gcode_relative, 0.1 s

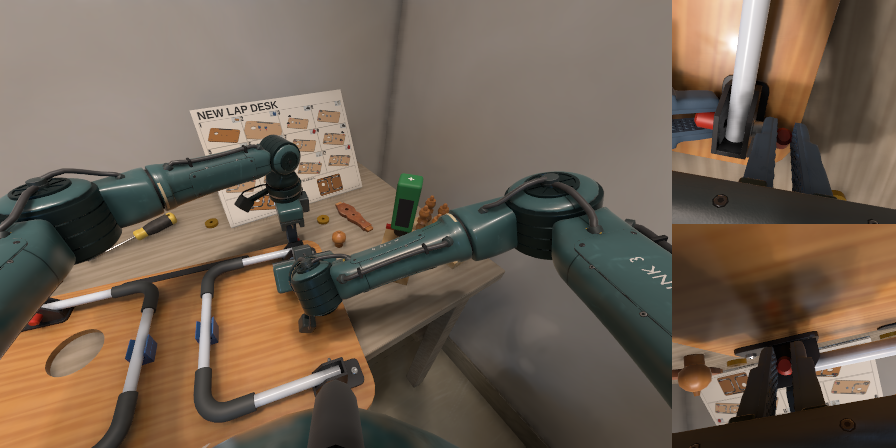R 498 80 34, 76 26 -59, -32 95 1, 13. L 564 102 42, 0 -1 -100, 94 33 0, 14. Base. Head 0 40. Camera 114 0 462, 77 0 -64, 0 -100 0

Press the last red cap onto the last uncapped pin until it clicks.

T1 G91 G1 X2.1 Y0.3 Z0.0 A0.0 B0.0 C0.0 S0.0
T2 G91 G1 X-1.1 Y-0.8 Z-0.6 A0.0 B0.0 C0.0 S0.0
